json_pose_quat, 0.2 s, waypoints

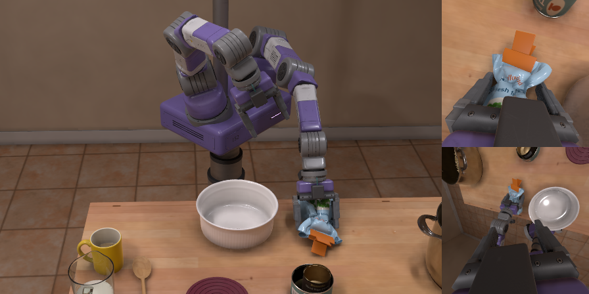R 497 -386 362, 26 32 -91, -45 -80 -41, 80. L 598 -276 28, 38 -31 -87, -68 -74 -3, 94. Camera 1342 -1452 1159, -58 61 -54, 73 69 0
{"right": {"position": [0.497, -0.386, 0.362], "rotation": [0.194, -0.944, 0.253, -0.083], "gripper": 0.080}, "left": {"position": [0.598, -0.276, 0.028], "rotation": [0.077, 0.899, -0.355, 0.244], "gripper": 0.094}}

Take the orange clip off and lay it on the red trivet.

{"left": {"position": [0.599, -0.278, 0.020], "rotation": [0.078, 0.898, -0.359, 0.243], "gripper": 0.054}}
